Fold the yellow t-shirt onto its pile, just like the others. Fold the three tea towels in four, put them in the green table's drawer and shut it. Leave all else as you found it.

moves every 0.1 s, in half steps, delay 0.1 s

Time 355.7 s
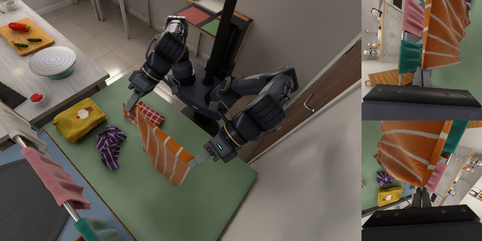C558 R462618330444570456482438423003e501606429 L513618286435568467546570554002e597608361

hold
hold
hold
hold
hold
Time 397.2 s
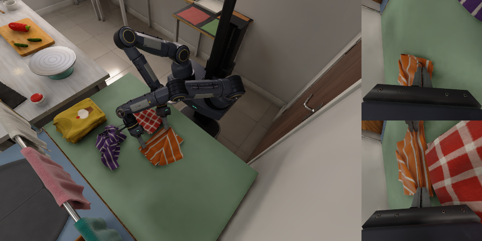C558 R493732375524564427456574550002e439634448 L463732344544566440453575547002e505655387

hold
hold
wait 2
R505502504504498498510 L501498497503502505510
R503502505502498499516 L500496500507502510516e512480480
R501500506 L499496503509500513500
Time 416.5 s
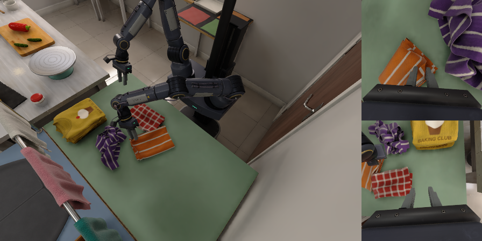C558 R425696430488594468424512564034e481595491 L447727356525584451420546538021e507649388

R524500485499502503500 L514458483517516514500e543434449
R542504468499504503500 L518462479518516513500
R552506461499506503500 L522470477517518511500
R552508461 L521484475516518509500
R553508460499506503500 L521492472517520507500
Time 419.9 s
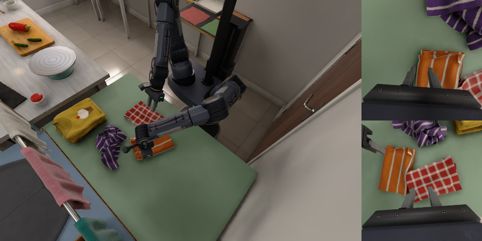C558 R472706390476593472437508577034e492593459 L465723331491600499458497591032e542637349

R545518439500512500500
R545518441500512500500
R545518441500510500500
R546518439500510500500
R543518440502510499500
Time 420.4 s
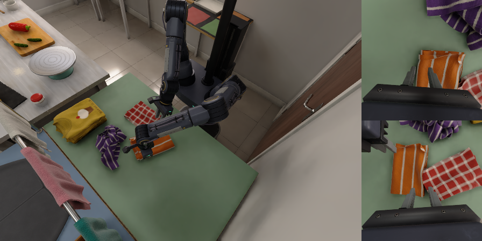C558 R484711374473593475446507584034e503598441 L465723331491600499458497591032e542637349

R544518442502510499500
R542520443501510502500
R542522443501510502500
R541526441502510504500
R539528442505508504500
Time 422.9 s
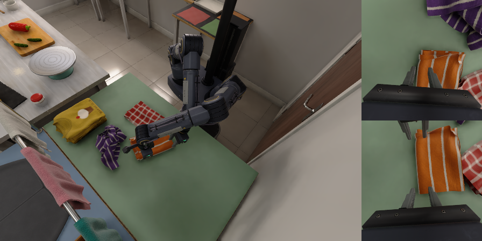C558 R501722348466593484458500591034e519617417 L465723331491600499458497591032e542637349

R497542504 L498542505e493528490
R497538504 L497538504
R497540504 L498538505
R497536504 L498536505
R498522501 L500524504
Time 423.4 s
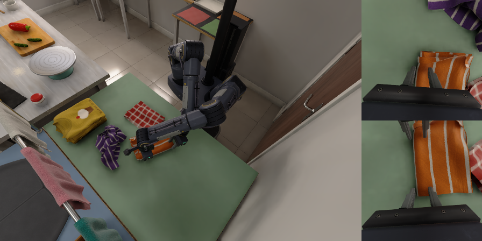C558 R500733349466593485458499591034e520623412 L465733332491600499458497591032e540643347

R499508503
L500506504500500500503
L500504504500500500503
R499506503500500500493 L500504504500500500495
hold
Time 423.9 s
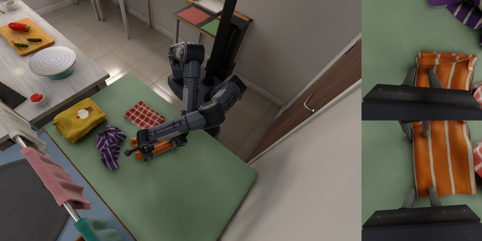C558 R500734348465593485458499591034e521623412 L465735332491600499458497591035e540643347

hold
hold
hold
hold
R501506502499500498493 L503504501500500500493
hold
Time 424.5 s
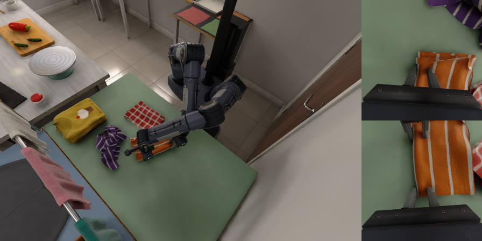C558 R500734349465593485458499591022e521623412 L465735332491600499458497591021e540643347

hold
L503504501499500498500
R499506503499500498493 L503504501499500498493
hold
R500506504500500500500
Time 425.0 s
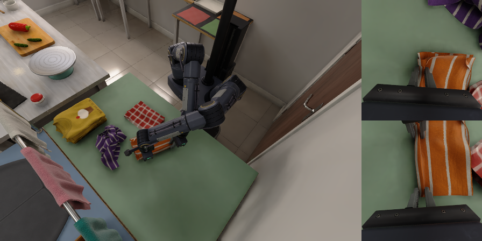C558 R500734348466593484458500591016e520623412 L465735332491600500458496590014e540643347

hold
R499506503500500500493 L502504499499500498494
hold
L501504502
L501504502498500501500
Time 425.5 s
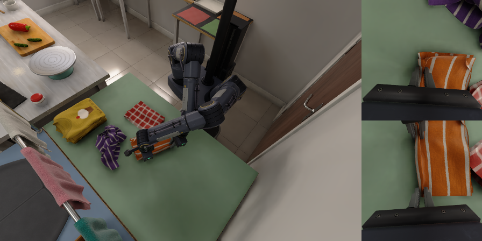C558 R500734348466593484458500591011e521623412 L465735332491600500457496590012e539643347

R500506504500500500495 L501504502498500501494
hold
L501504502500500500495
L501504502500500500495
hold
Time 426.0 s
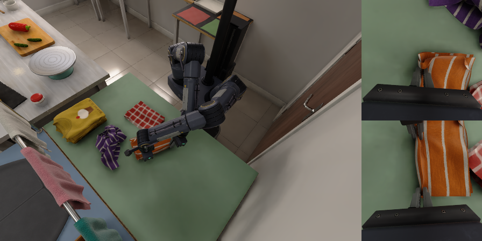C558 R500734348465592484458500591006e521623412 L465734332491600499457497590007e540643347

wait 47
R503506505 L499504503
hold
R504504503 L500504504
hold
hold
hold
hold
hold
R503502505 L499502503
L499500503
R502502504499500498490
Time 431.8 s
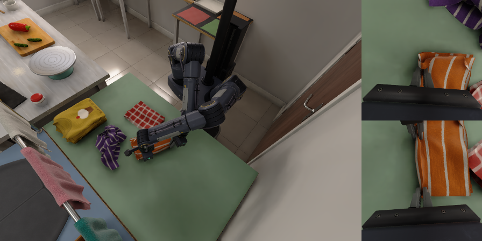C558 R500734348465592484458500591006e521623412 L465734332491600499457497590007e540643347

hold
hold
hold
hold
hold
R509490500502494499500 L511488492500494500500
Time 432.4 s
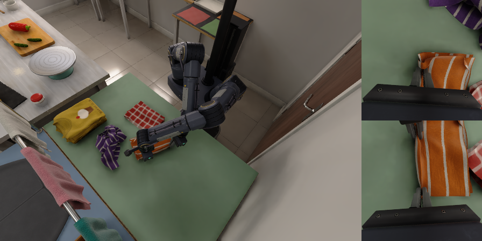C558 R500734348465592484458500591004e521623412 L465734332491600499457497590007e540643347

R515476494502486499500 L521472480500488500500
R515464494500484500500 L524462473500484500500
R511462499498484501500 L520460478500484500500
R505460504500484500500 L515458485500484500500
R500456509500484500500 L511456492500484500500
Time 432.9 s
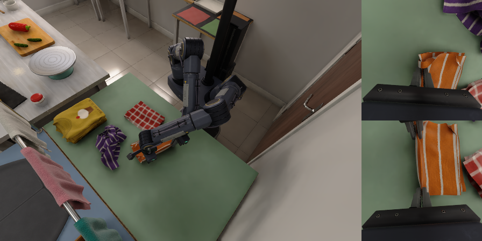C558 R503726347468592480447500584004e519618416 L470726326491600499446496584007e545637347

R496454514500484500500 L507454496498484501500
R496454514499484498500 L505454497499484498500
R494454515500486500500 L505452497500484500500
R493456513500486500500 L505456497500486500500
R497472511 L504472500
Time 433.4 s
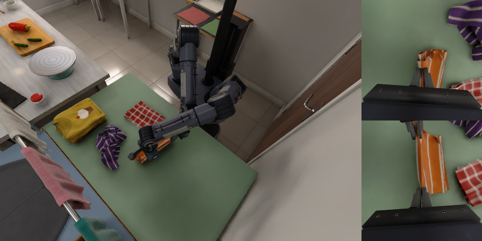C558 R501714350471592476436500577004e513609424 L472714325491600497435496576007e548631349

L501488502
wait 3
R501498502
hold
hold
L497500504
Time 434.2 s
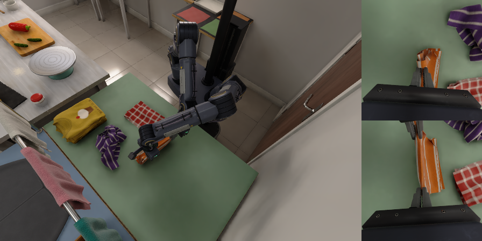C558 R501713350471593475435500576004e513608425 L472713325492600497435497576007e548630350

hold
L499498503
hold
hold
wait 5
R486474521500486500500 L499474507498486501500
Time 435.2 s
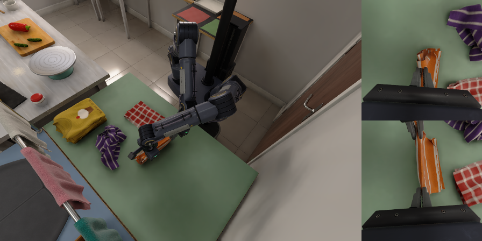C558 R501713350471593475435500576004e513608425 L472713325492600497435497576007e547630350

R473448538500472500500 L497448511498472501500
R464434547499466498500 L493434517500466500500e501476518
R462436548502468499500 L495436516500466500500
R460444544502468499500 L497444515500468500500
R460452544500466500500 L498450517500468500500
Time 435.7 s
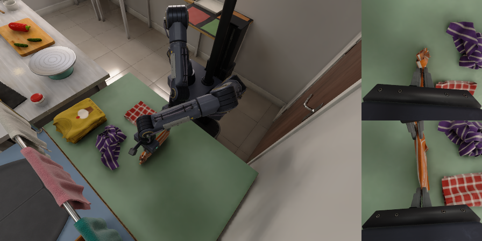C558 R492699360479593469417500556004e498598442 L471699328492600495417496556007e548623354

R457466542500466500500 L494466519500466500500
R454474541500468500500 L494476519500466500500
R453482539500468500500 L494482522500468500500
R451484540500466500500 L494484522499468498500
R452486537501466502500 L495486523499468498500
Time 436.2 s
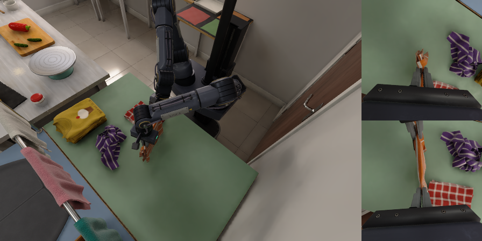C558 R481693370489593464405500530004e484595457 L469693333495600493404497529007e546620359

R449486537503466501500 L495486525500466500500
R453488535502466499500 L495486525500466500500
R452486533500466500500 L496486527498468501500
R451486531500466500500 L495486528498468501500
R453486530500468500500 L496486530500468500500
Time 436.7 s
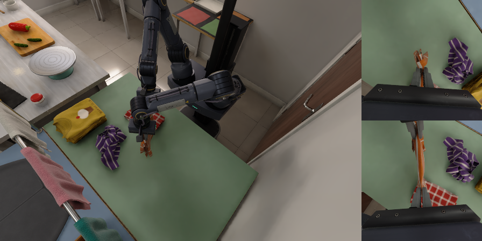C558 R467690379500593463400500500004e474597469 L467690340497600491400497500007e544617364

R452486528500468500500 L496486530500468500500
R450488529501466502500 L497488531500468500500
R451490527501466502500 L495490532500468500500
R452494524499466503500 L493494533500468500500e489498513
R449500523499466503500 L492500536499466503500e489498513
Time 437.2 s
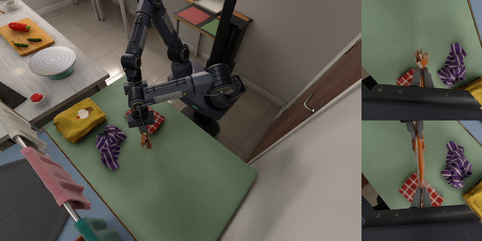C558 R454687385510593464404499472004e468599474 L465687348499600491404497471007e541615369

R448502521499466503500 L490502537499466503500
R448504521499466503500 L490504537499468503500
R450504520499466503500 L490504540498468501500
R449504519499466503500 L491504541498468501500
R452504517499468503500 L491504541498468501500
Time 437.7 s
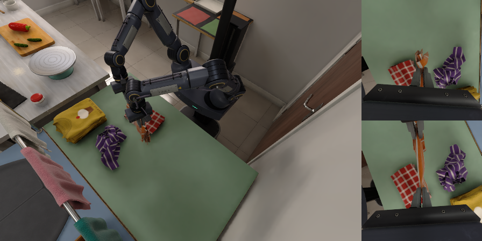C558 R441688390519593467416498445004e461603475 L462688357500600490417495445007e538614374

R457508517497468504500 L492510541497468504500
R465518519497472506500 L495518541496472505500
R480532522493478508500 L504532541493478508500
R495546525491482512500 L516546542488482511500
R512556530487486514500 L525556541485488515500
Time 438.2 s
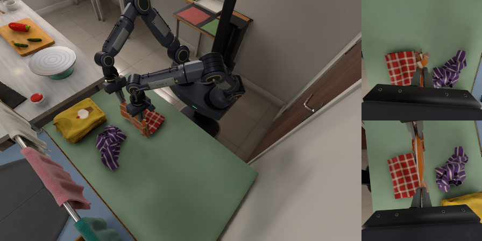C558 R433695395521592468431490428004e456607476 L461695368498599485432487428006e537611381

R521562534484490516500 L531560540484492516500
R529562537484494516500 L535562540485496515500e506484531
R534564541484498516500 L537564544485498515500e500486538
R537560544485500515500 L540562544484498513500e493486554
R540560544485500515500 L543560545484500513500e486486583
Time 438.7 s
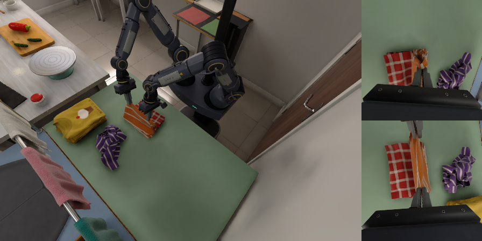C558 R440712405511589456437472427004e457606484 L469712379486595471438469428003e538606392

R541554546487500514500 L544558547486500512500e481490612
R544554547488500511500 L545556549488500511500e479502650
R543552550488500511500 L545550549487500509500e481518674
R542548548490500510500 L543544545487500509500e489532672
R528528530492500507500 L529526528e497526611
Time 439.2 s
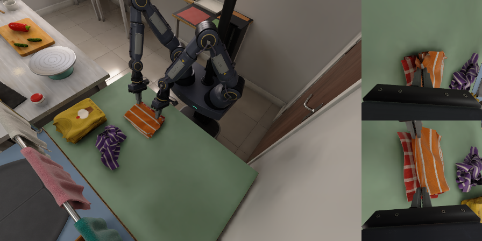C558 R450726417502584446441457432004e452612492 L480726391477589460442455433003e533608429

R512508509 L513508507497498504500e500512538
Le499502503
L502500499500500500500
hold
hold
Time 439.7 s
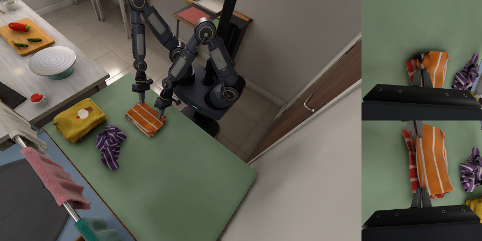C558 R452727418502583445441456432004e451613494 L481727392476588459443453433003e533609434

hold
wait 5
R505498504501500502510 L506498503500500500507
R508498507501500502517 L510498506500500500517e505500513
R509498509 L511498508e508502519
R509494509500500500523 L511494508500500500523e510500515
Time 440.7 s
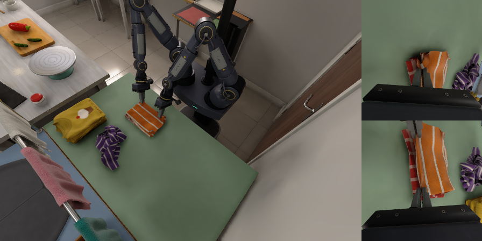C558 R452727419501584445441456432014e451612494 L482727393476588459442453433014e534609436

R508478514 L515476508501506497500e527482504
R506462519502504499500 L522456506503512496500e543466491
R502452517504510498500 L524448498503520494500e548456467
R500452509506516494500 L521450489504526491503e546456446
R496454502508520493500 L516454480505530488500e544460426
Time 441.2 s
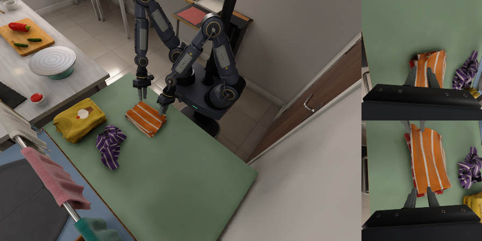C558 R453719423499584446438458434027e463605498 L486719394475590463434457438029e544601431

R495454498508522493503 L513458477505532488500e542466418
R492458498508522493500 L508462473501532490500e537474421
R490462494506520494504 L505466468500530491500
R487466489506520494500 L501474463497530490500
R486472483503522494500 L497480461495530491500
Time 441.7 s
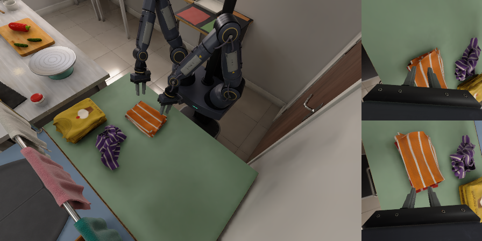C558 R451709422495588453424466445031e476597495 L488709387475593472416465458029e553595412

R483478477503522494500 L492484461493532492500
R482484476502522492500 L493484458493532492500
R480484472502522492500 L492484456493532492500
R480486472501522493500 L492484456495530491500
R480486472502520495500 L494484460495530491500
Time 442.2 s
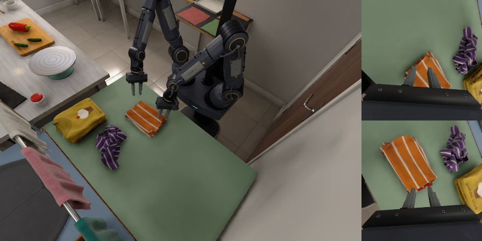C558 R445704415492590456413473460031e474597492 L486705376475593475406470485029e556595400

R480486472503522494500 L493484458493532492500
R481486469503522494500 L491484459494532494500
R479488470502522495500 L493484458496532493503
R480488472501522493500 L493484458495530491500
R480486472501522493503 L493484458493530492500
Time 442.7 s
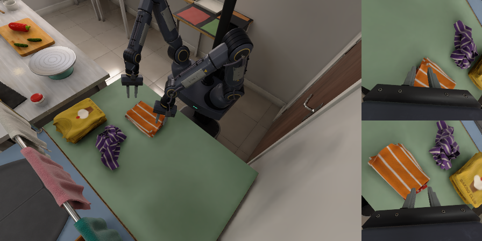C558 R440701408489591460405479477031e470598486 L484701365475594478404477513029e558596390

R480486472503522494500 L491484459493532492500
R479486470503522494500 L493484458493532492500
R479486470502520495500 L492484456493532492500
R480486472501522493500 L491484457494532494500
R482488471502522492500 L487488459494532494500
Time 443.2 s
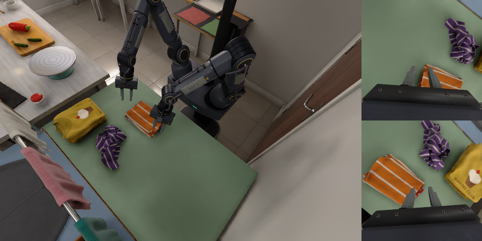C558 R434698400488593464401485495034e467600480 L481697354476595479410486541032e559599382

R481490469502522492500 L482494462494530494500
R477490467502520495500 L474500464494530497500
R476492463502520495500 L468504463493532499500
R475496459502520495500 L465506464493532499500
R473498455500520496500 L463508465493532499500
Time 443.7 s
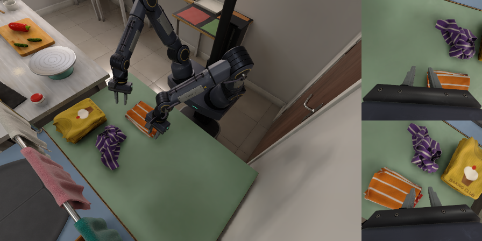C558 R428696391488594469401491514034e463602471 L475697344474595481424492565032e556604374

R471498450501518497500 L461510466493532499500
R470500448501518497500 L463508465491532500500
R471502447500518496500 L463508465491532500500
R470502448500520496500 L461508466493532499500
R469502446502518495500 L461508466493532499500
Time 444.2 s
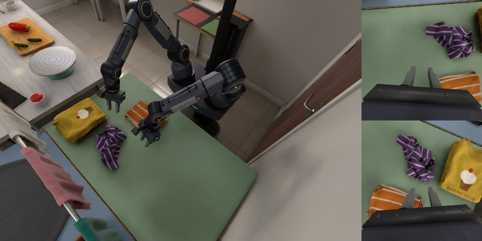C558 R420697378486595471405495530034e458608458 L465700335469594483446497584032e550612366

R470502445503518496503e478538443 L463508465493532499500
R471502447501518497500 L463508465491530500500
R470502448500520496500 L462508468493530499500
R469502446500520496500 L461508466493532499500
R472502452501518497500 L465508469493530499500
